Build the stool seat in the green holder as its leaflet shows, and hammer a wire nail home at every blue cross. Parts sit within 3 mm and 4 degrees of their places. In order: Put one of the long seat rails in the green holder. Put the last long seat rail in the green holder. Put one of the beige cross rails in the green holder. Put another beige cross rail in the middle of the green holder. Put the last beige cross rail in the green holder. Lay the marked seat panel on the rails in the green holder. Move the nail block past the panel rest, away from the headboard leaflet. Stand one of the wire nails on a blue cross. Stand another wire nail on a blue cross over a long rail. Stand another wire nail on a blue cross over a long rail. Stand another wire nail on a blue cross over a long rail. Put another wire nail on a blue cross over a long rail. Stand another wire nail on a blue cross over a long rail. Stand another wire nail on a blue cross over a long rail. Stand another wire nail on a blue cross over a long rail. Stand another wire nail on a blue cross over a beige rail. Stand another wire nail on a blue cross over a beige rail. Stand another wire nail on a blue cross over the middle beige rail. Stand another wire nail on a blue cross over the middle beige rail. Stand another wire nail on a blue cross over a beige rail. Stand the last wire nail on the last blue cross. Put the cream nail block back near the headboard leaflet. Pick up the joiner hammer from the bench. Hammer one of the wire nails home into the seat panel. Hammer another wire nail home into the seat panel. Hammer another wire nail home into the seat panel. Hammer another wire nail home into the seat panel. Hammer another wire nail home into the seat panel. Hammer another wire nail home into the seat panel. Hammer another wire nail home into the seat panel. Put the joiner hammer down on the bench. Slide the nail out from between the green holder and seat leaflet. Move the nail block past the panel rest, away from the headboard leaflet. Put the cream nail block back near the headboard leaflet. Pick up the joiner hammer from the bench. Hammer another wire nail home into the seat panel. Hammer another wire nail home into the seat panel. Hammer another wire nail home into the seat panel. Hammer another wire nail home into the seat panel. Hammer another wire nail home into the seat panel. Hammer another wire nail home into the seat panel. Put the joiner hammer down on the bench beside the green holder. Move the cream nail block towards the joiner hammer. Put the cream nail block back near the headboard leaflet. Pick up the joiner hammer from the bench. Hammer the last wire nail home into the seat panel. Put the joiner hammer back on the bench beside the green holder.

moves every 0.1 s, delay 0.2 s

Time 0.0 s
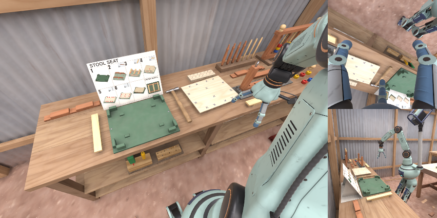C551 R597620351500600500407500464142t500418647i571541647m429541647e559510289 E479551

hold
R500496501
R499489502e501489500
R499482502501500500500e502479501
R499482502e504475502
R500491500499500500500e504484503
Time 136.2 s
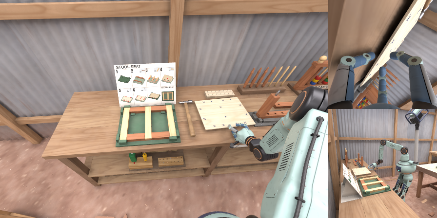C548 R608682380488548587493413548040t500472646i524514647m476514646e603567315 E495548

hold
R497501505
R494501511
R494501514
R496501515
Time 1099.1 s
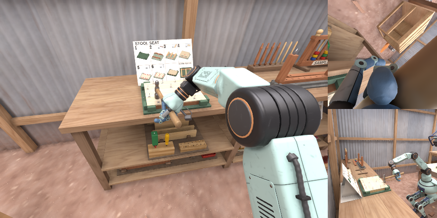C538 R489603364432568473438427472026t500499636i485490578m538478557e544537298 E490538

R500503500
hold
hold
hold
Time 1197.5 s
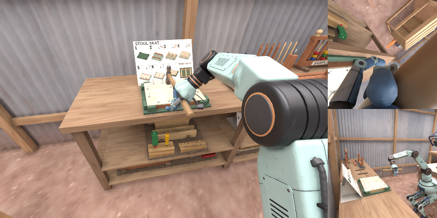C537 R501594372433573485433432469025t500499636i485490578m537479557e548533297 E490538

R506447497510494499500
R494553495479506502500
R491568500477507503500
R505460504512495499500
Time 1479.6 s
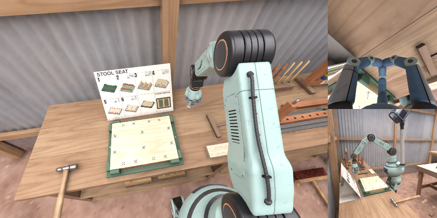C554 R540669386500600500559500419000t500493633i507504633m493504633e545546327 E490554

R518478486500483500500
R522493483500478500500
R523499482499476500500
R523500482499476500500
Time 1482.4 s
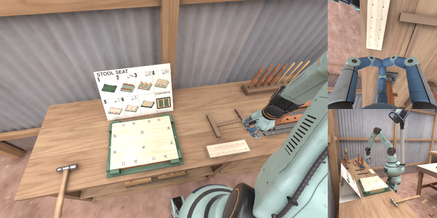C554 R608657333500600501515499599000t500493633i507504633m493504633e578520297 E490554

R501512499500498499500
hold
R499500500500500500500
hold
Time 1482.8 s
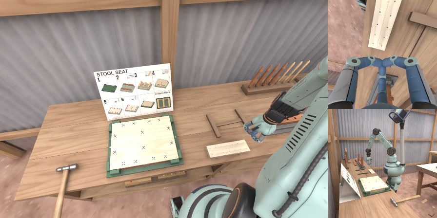C554 R610662331500600500506500600000t500493633i507504633m493504633e582523299 E490554

hold
B499500500
B491501501
B479502502
B471503503
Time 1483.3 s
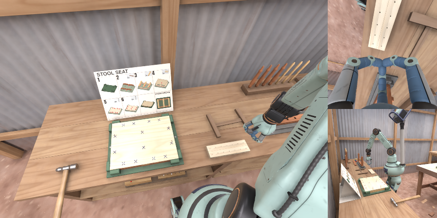C554 R610662331500600500506500600000t500493633i507504633m493504633e582523299 E490554

R501499496501500500500 B476503503
hold
hold
hold
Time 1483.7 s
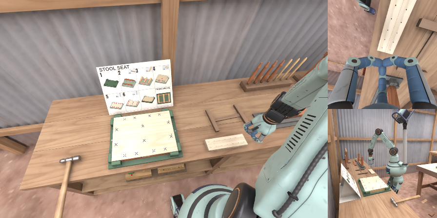C554 R610662332500600501506499600000t500493633i507504633m493504633e582523301 E490554

R500501500
hold
R500499498
hold
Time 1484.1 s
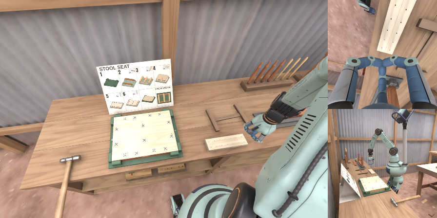C554 R611662331500600500506500600000t500493633i507504633m493504633e582523298 E490554

hold
hold
hold
R500501499502500503500
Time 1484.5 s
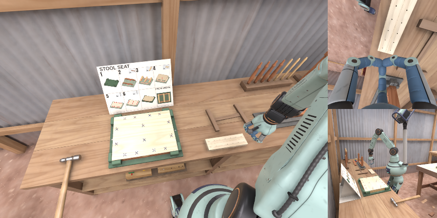C554 R610662331500600500506500600000t500493633i507504633m493504633e582523299 E490554

R500502500505500507500
R501503500507500510500
R501503500509500512500
R501504499510500514500
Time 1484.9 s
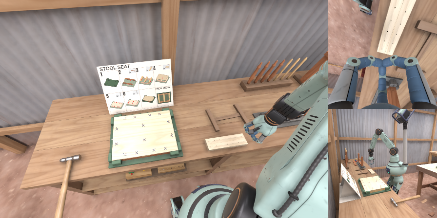C554 R610662331495600504506497600000t500493633i507504633m493504633e584524298 E490554

R501504500511500515500
R502504500511500515500
R502504500511500514500
R501504500511500515500
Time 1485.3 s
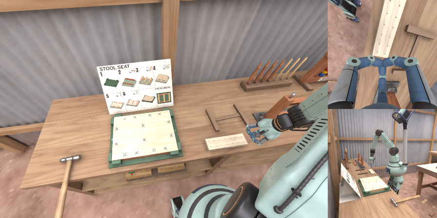C554 R610664332475595517509484598000t500493633i507504633m493504633e593527296 E490554

R501505500511500515500
R501505499511500515500
R501505500511500515500
R501505500511500514500
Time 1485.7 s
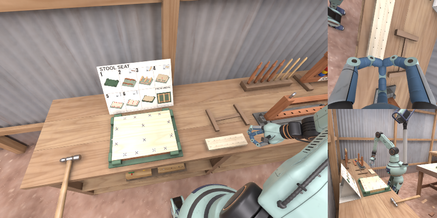C554 R610665332457585530513473595000t500493633i507504633m493504633e605534294 E490554

R501505500511500514500i494497496
R501505499511500515500
R501505499511500515500
R500506500511500515500
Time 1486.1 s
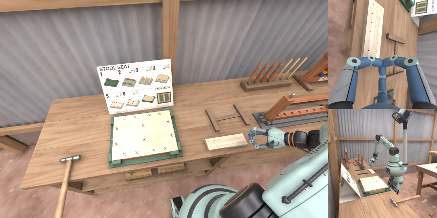C554 R610667332438566544521460589000t500493633i507504633m493504633e617546293 E490554

R500506500510500514500
R500506500510501514500
R500505500511501515500
R500506500511500515500m505497496
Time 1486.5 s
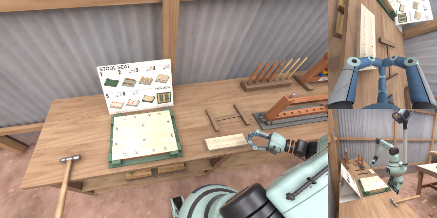C554 R610669333426543552530452583000t500493633i507504633m493504633e626560291 E490554

R500506500510500514500
R499505501509500512500
R499506500508500510500
R500510500505501507500
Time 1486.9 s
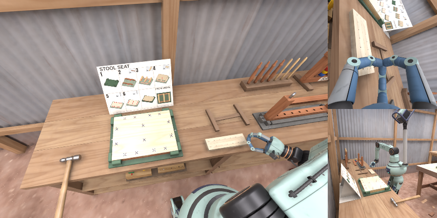C554 R609670333420518557542448575000t500493633i507504633m493504633e633577290 E490554

R500513500t500503498
R499513500
R500511500500500500500
R500507500
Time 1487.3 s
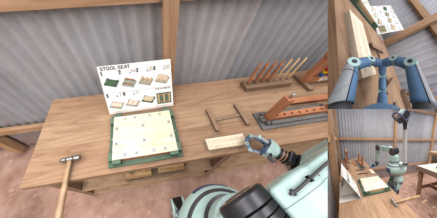C554 R609674333419504558547447571000t500493632i507503633m494504633e634588290 E490554

hold
hold
hold
hold
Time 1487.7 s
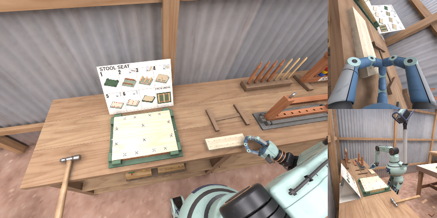C554 R609677333419504558547447571000t500493632i507503633m494504633e635591290 E490554

R501501498
R501502495
R501502495
R500502497
R500502499
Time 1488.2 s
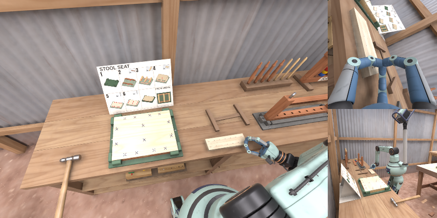C554 R610677332419504558547447571000t500493632i507503633m494504633e635592290 E490554

hold
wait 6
R500500501
R499501502
R499501503
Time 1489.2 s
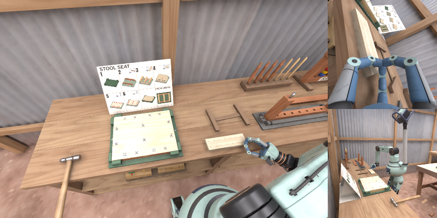C554 R610678331419504558547447571000t500493632i507503633m494504633e635592289 E490554

hold
R500501502
hold
hold
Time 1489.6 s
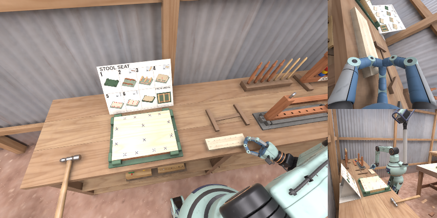C554 R609678332419504558547447571000t500493632i507503633m494504633e635593290 E490554

hold
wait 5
R500501500
hold
R499501500
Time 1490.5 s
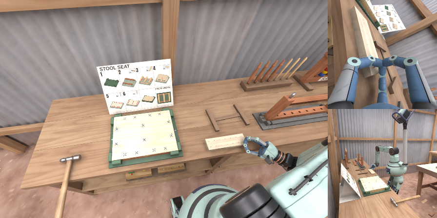C554 R609679332419504558547447571000t500493632i507503633m494504633e635593290 E490554

R499501500
R500502500
hold
R500502500
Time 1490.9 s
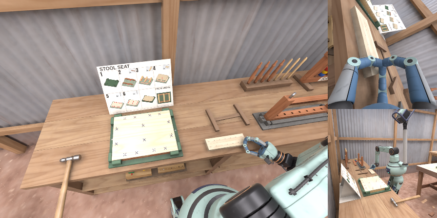C554 R609679332419504558547447571000t500493632i507503633m494504633e635593290 E490554

hold
hold
hold
hold
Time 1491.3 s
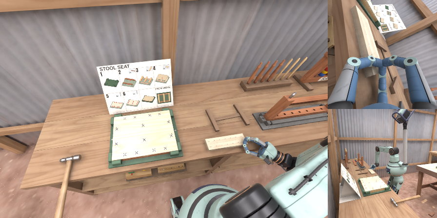C554 R609680332419504558547447571000t500493632i507503633m494504633e635594290 E490554

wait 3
Rt500501499i497499498m503498498
Rt500501500i499500500m501500500
Rt500498500i502501500m498501500
Rt500495500i504502500m496502500
Rt500492500i506504500m493504500
Rt500492500m495503500
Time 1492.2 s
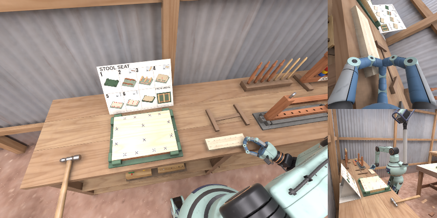C554 R609680332419504558547447571000t500493632i507503633m493505633e635594290 E490554

Rt500494500
Ri501501500m499500500
Rt500497501
Rt500498501
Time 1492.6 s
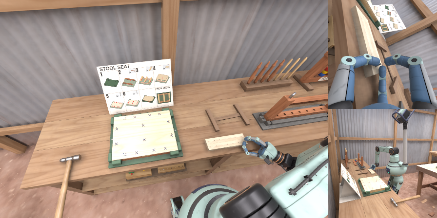C554 R609680332419504558547447571014t500484632i513507633m487507633e635594290 E490554

R501500499
R502500498t500500501
R504500497
R506499496t500502500
R507497495t500502500
R507494495
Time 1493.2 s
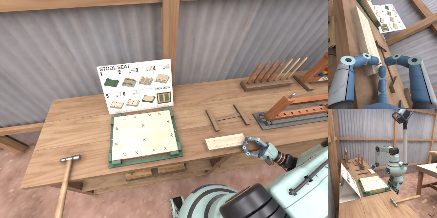C554 R610680332419504558547447571014t500483633i513507633m487507633e635594289 E490554

R506495496
hold
hold
hold
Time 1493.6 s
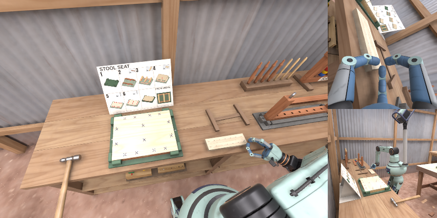C554 R613678330419504558548447571013t500485633i513507633m487507633e636593287 E490554

R500489500
R500476500t500499500i501501500m499501500
R500463500
R497458500498498499500
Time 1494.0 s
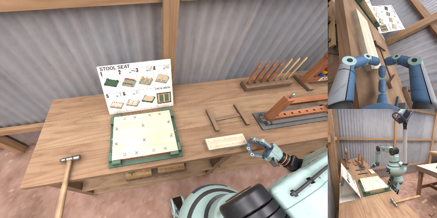C554 R613676329419504558548447571013t500485633i513507633m487507633e636591287 E490554

R487474499489492495500
R476496498479487490500
R474507496475485487500
R477510493475485484500
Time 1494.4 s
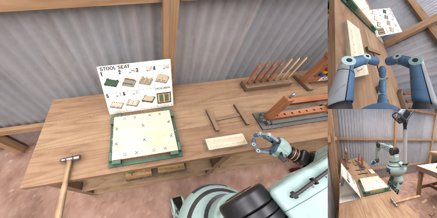C554 R611662329416512554542451576015t500484633i513508633m486508633e633573288 E490554

R483511491477486481500
R488510490478487478500
R494507490480488476500
R500504492482489473500
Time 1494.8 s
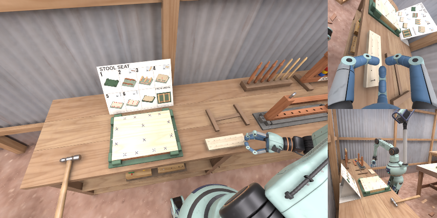C554 R601666326414542529519473594016t500484633i514508633m486508633e622558296 E490554

R505500496486490471500
R510496500490491469500
R514491506495493468500
R515486513500493467500
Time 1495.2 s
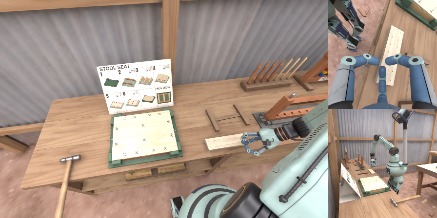C554 R600670321434576500497498600016t500484633i514508633m486508633e607542301 E490554

R514483522505493468500
R512485527509494471500
R507507519507496482500
R503529508503498493500
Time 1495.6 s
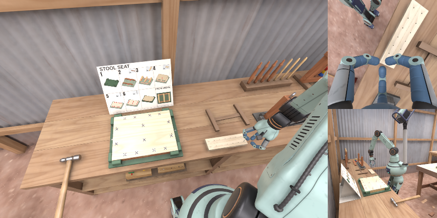C554 R609665327483598493486505599016t500484633i514508633m486508633e589528300 E490554

R502534503501500498500
R500525501501500499500
R499513499
hold
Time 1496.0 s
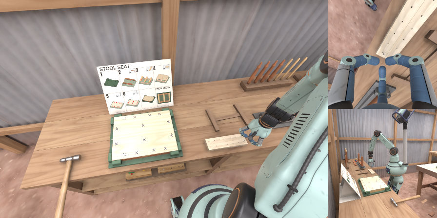C554 R611673332499600500484500599016t500484633i514508633m486508633e587531305 E490554

hold
hold
hold
R499506499
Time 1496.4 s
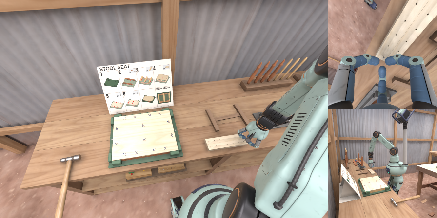C554 R611676332500600500483500599016t500484633i514508633m486508633e588533307 E490554

R498512499
R499513500
R500512500
R500511499
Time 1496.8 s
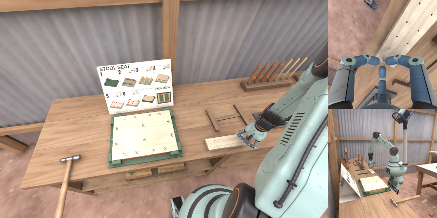C554 R610679332500600500483500599016t500484633i514508633m486508633e589535308 E490554

R500510500
R500506500
hold
hold
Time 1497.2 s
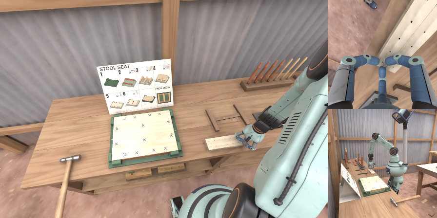C554 R610684332500600500483500599016t500484633i514508633m486508633e591539311 E490554

Rt500505500i495497500m504497500
hold
Rt500505500m504497500
Rt500505500i495497500m505497500
Rt500505500i495497500m505497500
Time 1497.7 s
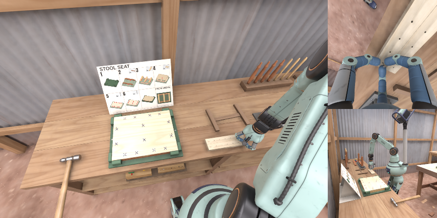C554 R610684332500600500483500599009t500488633i511506633m489506633e591539311 E490554

Rt500505500i495497500m505497500
Rt500501499i498499498m502499498
Rt500501498i496498496m504498496
hold
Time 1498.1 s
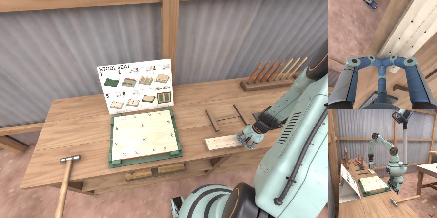C554 R610684332500600500483500599000t500493633i506504634m493504634e591539311 E490554

hold
hold
Rt500506496i491496493m509496493
Rt500512491i483491484m517491484
